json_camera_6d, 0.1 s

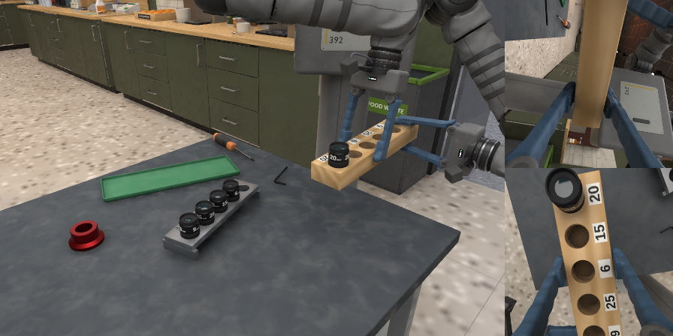R 225 -41 775, -15 94 31, -68 -32 66, 67. L 338 -82 858, -68 -32 66, -5 -88 -47, 37. Camera 1281, -1 -89 -46
{"right": {"position": [0.225, -0.041, 0.775], "rotation": [-0.718, 0.112, -0.687, -0.681, -0.323, 0.658], "gripper": 0.067}, "left": {"position": [0.338, -0.082, 0.858], "rotation": [-0.728, 0.354, -0.587, -0.047, -0.880, -0.473], "gripper": 0.037}}

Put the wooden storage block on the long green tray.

{"right": {"position": [0.225, -0.041, 0.775], "rotation": [-0.718, 0.113, -0.687, -0.680, -0.322, 0.658], "gripper": 0.057}, "left": {"position": [0.338, -0.083, 0.857], "rotation": [-0.729, 0.333, -0.599, -0.029, -0.889, -0.458], "gripper": 0.064}}
